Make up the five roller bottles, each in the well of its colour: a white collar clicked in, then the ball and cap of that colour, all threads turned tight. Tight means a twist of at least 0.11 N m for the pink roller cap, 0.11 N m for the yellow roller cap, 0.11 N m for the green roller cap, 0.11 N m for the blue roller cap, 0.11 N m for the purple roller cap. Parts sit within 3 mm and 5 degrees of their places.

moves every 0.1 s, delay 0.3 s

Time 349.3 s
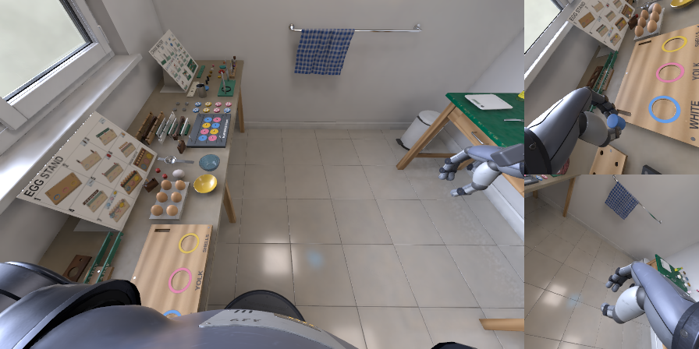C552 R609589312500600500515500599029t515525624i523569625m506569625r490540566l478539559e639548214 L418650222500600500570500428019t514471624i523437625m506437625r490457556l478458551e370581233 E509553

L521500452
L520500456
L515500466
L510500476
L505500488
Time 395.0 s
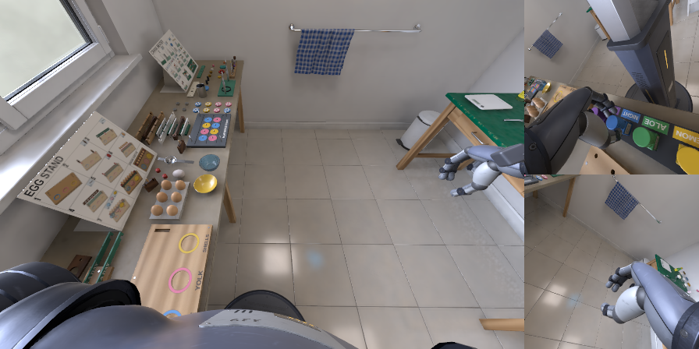C552 R609589312500600500515500599029t515525624i523569625m506569625r490540566l478539559e639548215 L434662186502600498433500426025t515473624i523433625m506433625r490460566l479461560e370576223 E509553

Li500505500m500499499
hold
Lt500498500i500501500m500501500
Lt501486497i499504498m500506498r500500498l500500499
Lt502481495i499507497m500509497r500500497l501500497
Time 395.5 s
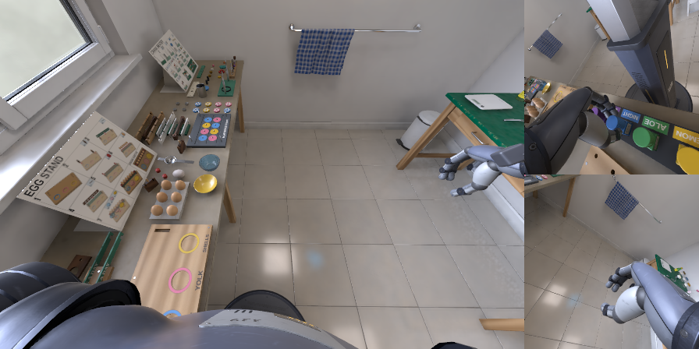C552 R609589312500600500515500599029t515525624i523569625m506569625r490540566l478539559e639548214 L434662186502600498433500426023t515475625i524438626m506434625r490460566l479461560e370576223 E509553

Lt501484496i499506498m500507498
L500500500500506500500t502483495i499508497m499508497r500500497l501499497
L500500500500527500500t502480494i498510497m499510497r500500497l501499497
L500501501500546500500t502479493m499510496
L500501502500553500500t501477492i498511496m500511495r500500497l500500498
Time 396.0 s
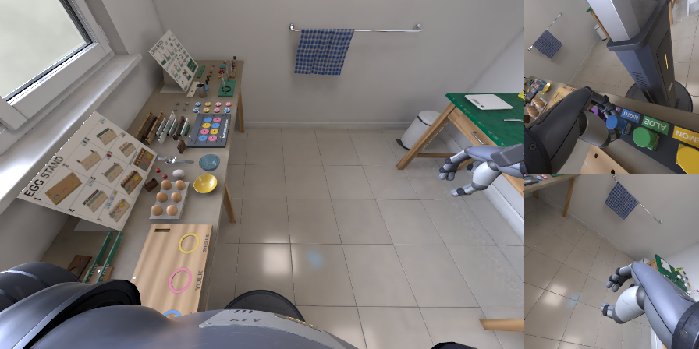C552 R609589312500600500515500599029t515525624i523569625m506569625r490540566l478539559e639548214 L434662186502600498432500427020t515472624i524439625m507435625r490460563l479461557e370576224 E509553

L500500502500551499500t500474490i498512495m500511495l500500498
L500501501500542499500t500472489i498514495m500513495r500499497l500500498
L500501500500533500500l500499498
L500501500500529500500t500472489m500513494r500499498
L501501501500527499500l500499499
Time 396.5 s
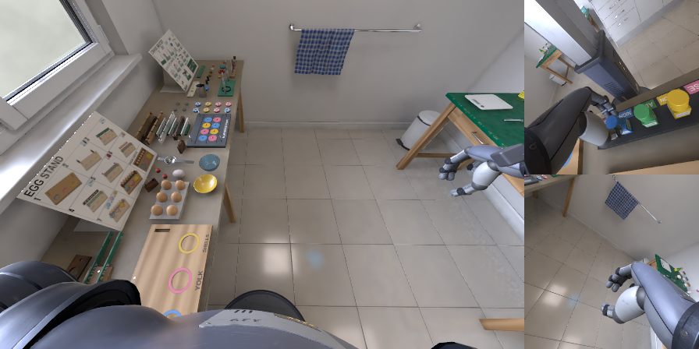C553 R609589312500600500515500599029t515525624i523569625m506569625r490540566l478539559e639548214 L434662186500600498400500500018t517471624i523440625m506437625r490460559l479460553e366569239 E509553

L501501502500525499500
L501501502500523500500t499472489r499499499l500499499
L501501501500523500500
L501501500500523500500
L501501501500526500500
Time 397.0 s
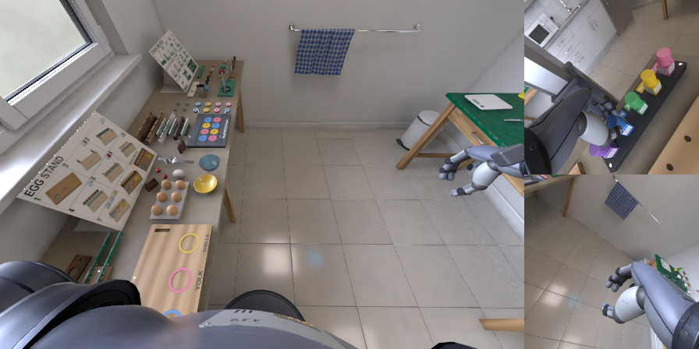C552 R609589312500600500515500599029t515525624i523569625m506569625r490540566l478539559e639548214 L434662186499600498413500550017t518470624i524439625m507437625r490459557l478459552e366569244 E509553

L501501500500532500500t495472489m499512495r500499499e509526516
L501501500499537499500
L500500500499529500500
L501500500499514500500t492473489
hold
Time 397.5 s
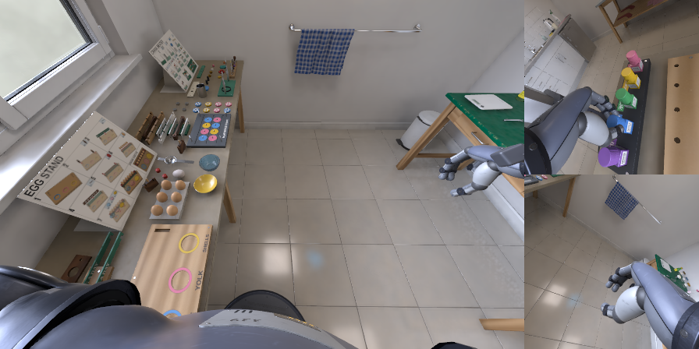C552 R609589312500600500515500599029t515525624i523569625m506569625r490540566l478539559e639548214 L434662186498600499448500585017t521470624i524439625m506438624r490458556l478458551e369579251 E509553

Lt488473489i498515494
Lt490475490m500510496
Lt493488496i499507498m501505498
L501499500t501500500i499500500m501500500
Lt500502500i499498500m500498500
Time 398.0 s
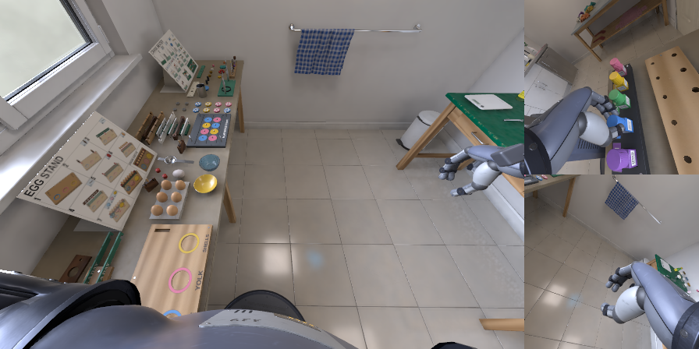C552 R610589312500600500515500599029t515525624i523569625m506569625r490540566l478539559e639548214 L434662186498600498465501594016t523470624i524439625m505439624r490457556l478458551e371582252 E509553

L500498500t499503500i500497500m500497500
L500493500t499503500i500496500m499496500
L500485500t496508500i500490500m500490500r500501502l500501502
L500478499t495516500i500483500m500483500r500501503l500501503
L499474500t494522500i500477500m501476501r500502507l501502506
L499468500t495526500i500474500m501474501r500500505l500501504
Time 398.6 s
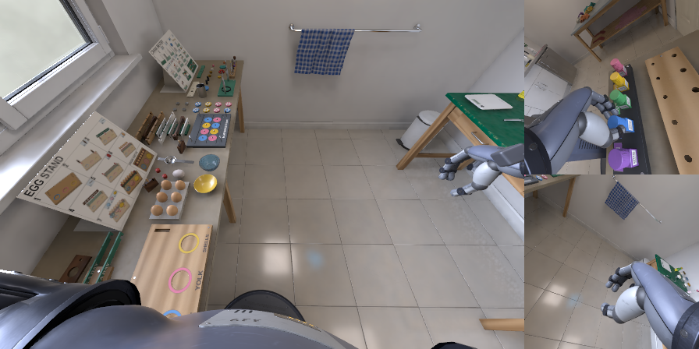C552 R609589312500600500515500599029t515525624i523569625m506569625r490540566l478539559e639548214 L434660186498600498466501594024t523474624i524435625m505434624r490457556l478458551e370581252 E509553

L500473500t497525499i500475499m501474500r500501503
L500487500r500500502l500500502
Lt499509499i500492499r500500502
Lr500500502
Lr500500502l501500501
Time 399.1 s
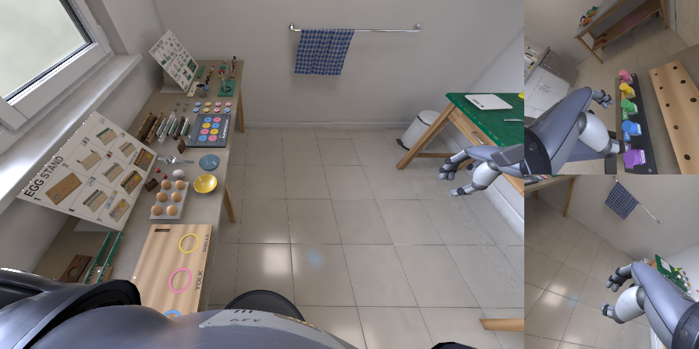C552 R609589312500600500515500599029t515525624i523569625m506569625r490540566l478539559e639548214 L434646186498600498466501594094t516507624i524398625m506398626r490459562l478460556e367573251 E509553

hold
L495499500r500500502l501500501
L487496501
L476492503l500501501
L467487505
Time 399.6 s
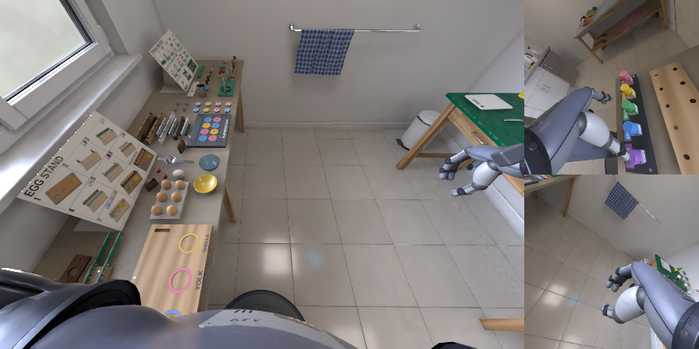C552 R609589312500600500515500599029t515525624i523569625m506569625r490540566l478539559e639548214 L434646186498600498466501594096t515512623i524396625m506394625r490459565l479460558e367572251 E509553

L462482507
L460480507
L461482506
L463484506
L469487505
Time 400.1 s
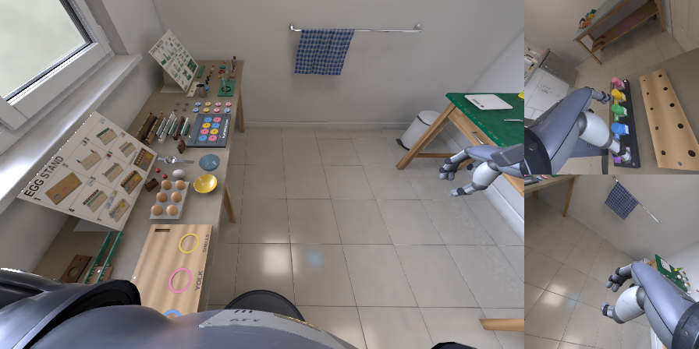C552 R609589312500600500515500599029t515525624i523569625m506569625r490540566l478539559e639548214 L418639189498600498465501594096t515512623i524396625m506393625r490459566l478461560e364541255 E509553

L478491503
L488495502
L495498501
hold
hold
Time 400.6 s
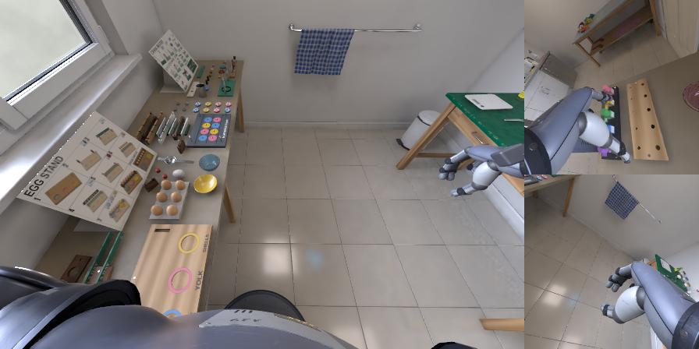C552 R609589312500600500515500599029t515525624i523569625m506569625r490540566l478539559e639548214 L402632191498600498465501594096t515512623i524396625m506393625r490459566l478461560e369524260 E509553

hold
hold
hold
hold
hold
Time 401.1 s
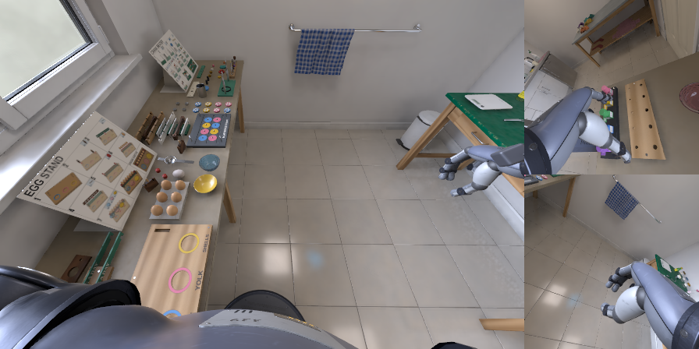C552 R609589312500600500515500599029t515525624i523569625m506569625r490540566l478539559e639548214 L401631192498600498465501594096t515512623i524396625m506393625r490459566l478461560e369524260 E509553

hold
hold
hold
hold
hold
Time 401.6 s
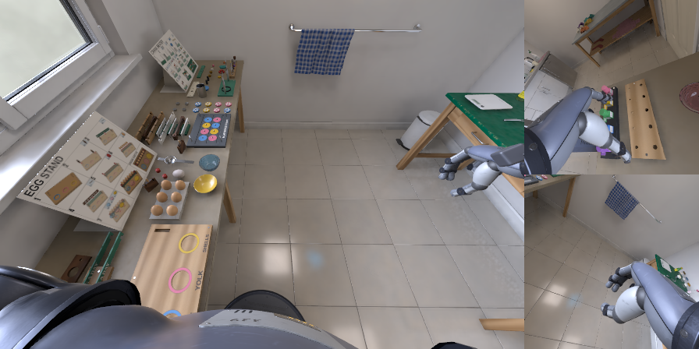C552 R609589312500600500515500599029t515525624i523569625m506569625r490540566l478539559e639548214 L401631192498600498465501594096t515512623i524396625m506393625r490459566l478461560e369524260 E509553

done
